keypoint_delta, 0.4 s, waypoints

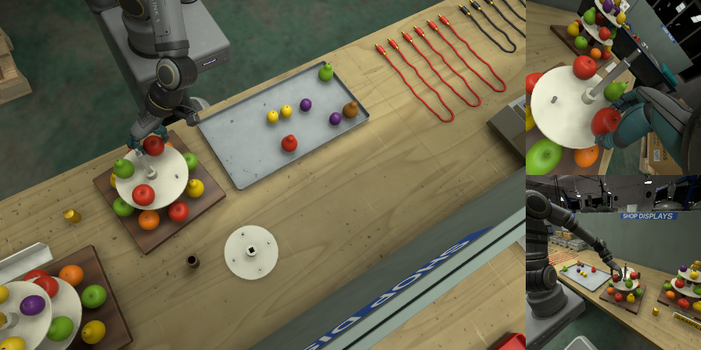R -220 758 384, 1 100 -3, -87 0 -50, 43, tips 12 9 104, 18 64 106, 3 64 105. Base. Camera 909, 6 92 38, 100 -6 0

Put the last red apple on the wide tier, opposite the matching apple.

R500509501488500492513500506t501514499i500491499m500495499
